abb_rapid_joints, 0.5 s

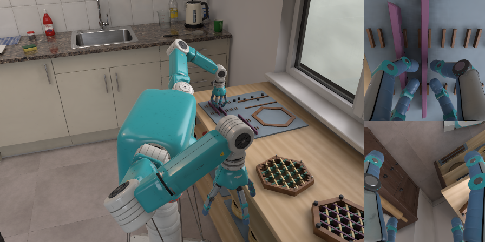R joints 167 108 -126 110 120 -115 -1, 302 -445 345, 0 0 -100, 83 56 0, 126, tips 0 -73 123, 72 0 123, 0 72 123, -72 0 123. L joints 70 125 -105 100 -67 54 53, 219 678 35, 1 0 -100, 28 96 0, 26, tips 0 20 123, 20 0 123, 0 -20 123, -20 0 123. Torso joints 317. Base. Camera 293 -1094 974, -14 85 -51, 99 15 -3
T_ROB_R: MoveAbsJ [166.7,108.2,-126.3,110.4,120.1,-115.1,-0.7], vmax, fine, tool0;
T_ROB_R: g_MoveTo 126.1;
T_ROB_R: Set_thumb [0.0,-72.6,123.2];
T_ROB_R: Set_index [72.4,0.0,123.3];
T_ROB_R: Set_middle [0.0,72.4,123.3];
T_ROB_R: Set_ring [-72.4,0.0,123.3];
T_ROB_L: MoveAbsJ [70.0,125.0,-105.2,99.8,-67.4,54.5,52.6], vmax, fine, tool0;
T_ROB_L: g_MoveTo 26.2;
T_ROB_L: Set_thumb [0.0,20.0,122.8];
T_ROB_L: Set_index [19.9,0.0,122.7];
T_ROB_L: Set_middle [0.0,-19.6,122.9];
T_ROB_L: Set_ring [-19.8,0.0,122.8];
Set_torso [317.1];
Set_base [0.0,0.0,0.0];

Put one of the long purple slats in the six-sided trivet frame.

T_ROB_R: Set_thumb [0.0,-72.5,123.2];
T_ROB_R: Set_middle [0.0,72.3,123.3];
T_ROB_L: MoveAbsJ [69.6,124.3,-105.9,99.4,-67.2,53.2,52.5], vmax, fine, tool0;
T_ROB_L: g_MoveTo 11.1;
T_ROB_L: Set_thumb [0.0,12.2,122.8];
T_ROB_L: Set_index [12.9,0.0,122.8];
T_ROB_L: Set_middle [0.0,-11.4,123.0];
T_ROB_L: Set_ring [-11.7,0.0,122.9];
Set_base [0.0,0.1,0.0];
